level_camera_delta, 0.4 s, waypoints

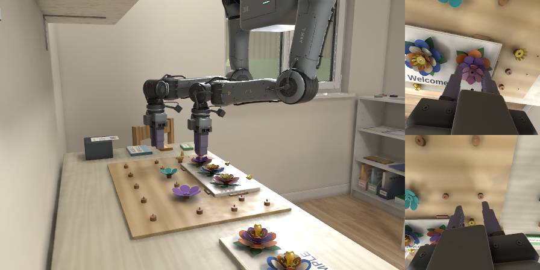R -174 290 1252, 0 100 0, -51 0 86, 38. L -10 301 1201, -2 100 0, -35 0 94, 41. Base. Camera 381, 0 20 98, 100 1 0

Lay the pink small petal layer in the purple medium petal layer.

L502513500499500504499 B500500500
